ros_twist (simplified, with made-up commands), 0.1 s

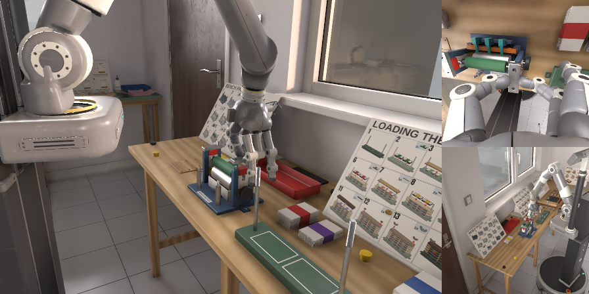R 479 60 151, -5 17 -98, 29 -94 -18, 14, tips 0 -21 158, 30 95 176, 0 16 159, -30 95 176. Base. Camera 236 -723 463, 21 92 -32, 98 -22 2

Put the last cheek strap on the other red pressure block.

twist: {linear: {x: 0.001, y: 0.002, z: -0.039}, angular: {x: 0.00, y: 0.00, z: 0.00}}
gripper: {position: 0.000}
thumb: {thumb_x: 0.000, thumb_y: 0.000, thumb_z: 0.000}
index: {index_x: 0.000, index_y: 0.000, index_z: 0.000}
middle: {middle_x: 0.000, middle_y: 0.000, middle_z: 0.000}
ring: {ring_x: 0.000, ring_y: 0.000, ring_z: 0.000}
cmd_vel: {linear: {x: 0.000, y: 0.000}, angular: {z: 0.00}}
